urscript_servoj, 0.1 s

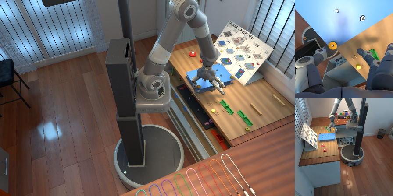R joints -23 19 3 135 -13 28 41, 400 158 880, 3 -1 -100, 95 -30 3, 85, tips 0 -56 175, 30 125 157, 0 53 178, -30 125 157. Torso joints 757. Base. Camera 85 -848 1955, -5 65 -76, 100 1 -5
servoj([-0.4083, 0.3361, 0.0465, 2.3620, -0.2218, 0.4927, 0.7200])
rq_move(112)
set_thumb([0.000, -0.056, 0.175])
set_index([0.030, 0.125, 0.157])
set_middle([0.000, 0.053, 0.178])
set_ring([-0.030, 0.125, 0.157])
set_torso([0.757])
set_base([0.000, 0.000, 0.0000])

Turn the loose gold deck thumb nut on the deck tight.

servoj([-0.4481, 0.3449, 0.0495, 2.3469, -0.2247, 0.5043, 0.7584])
rq_move(114)
set_thumb([0.000, -0.055, 0.176])
set_middle([0.000, 0.052, 0.178])
set_ring([-0.030, 0.124, 0.157])
set_base([0.000, 0.000, -0.0006])
